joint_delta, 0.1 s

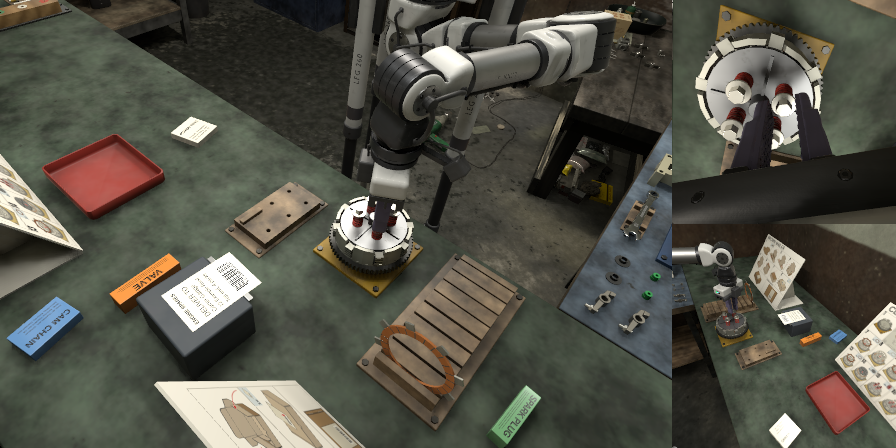R joints -63 112 83 99 67 93 -140, 725 80 120, 0 0 -100, 98 20 0, 21. Torso joints 544. Base. Camera 1192 152 610, -64 -20 -74, -36 93 7

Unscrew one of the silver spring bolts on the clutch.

R505468475500526530794500 B500500500
